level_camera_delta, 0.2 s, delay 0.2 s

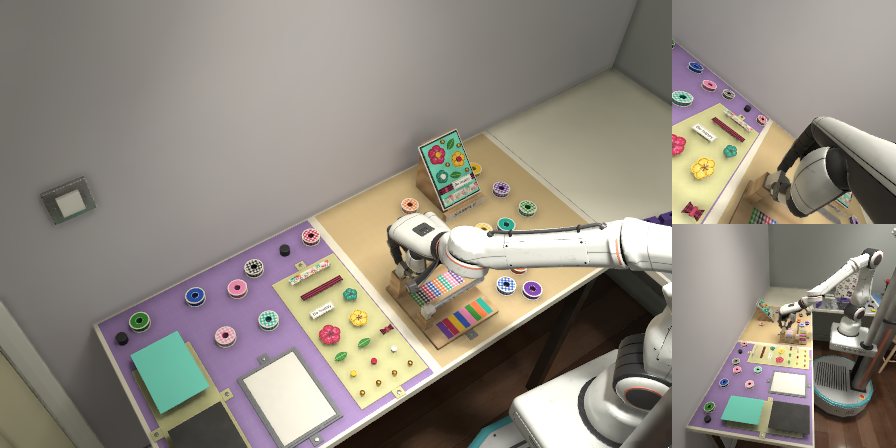R 148 1214 895, -2 98 17, -53 -16 83, 5, tips 21 46 176, 22 83 178, 9 62 95, -14 58 84, -30 57 75. Base. Camera 2147, 0 77 64, 100 0 0

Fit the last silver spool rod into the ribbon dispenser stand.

R495500508481499489495t505537485i507464484m500500496r500502496l500501498
